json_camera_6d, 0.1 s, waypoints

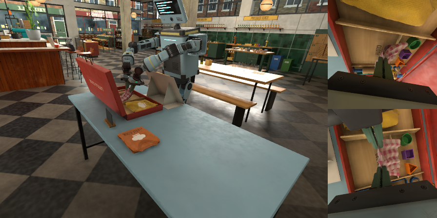R -335 -187 1560, 0 100 0, -72 0 -69, 3. L -289 -162 1508, -43 77 48, -73 1 -68, 3. Base. Camera 588, 4 -91 -41
{"right": {"position": [-0.335, -0.187, 1.560], "rotation": [0.692, -0.004, -0.722, -0.722, 0.002, -0.692], "gripper": 0.003}, "left": {"position": [-0.289, -0.162, 1.508], "rotation": [0.528, 0.641, -0.557, -0.734, 0.013, -0.680], "gripper": 0.003}, "base": [0.000, 0.000, 0.000]}

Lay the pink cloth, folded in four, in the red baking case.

{"right": {"position": [-0.333, -0.185, 1.562], "rotation": [0.688, 0.000, -0.726, -0.726, 0.018, -0.687], "gripper": 0.004}, "left": {"position": [-0.287, -0.161, 1.510], "rotation": [0.533, 0.638, -0.556, -0.737, 0.027, -0.675], "gripper": 0.006}, "base": [0.000, 0.000, 0.000]}
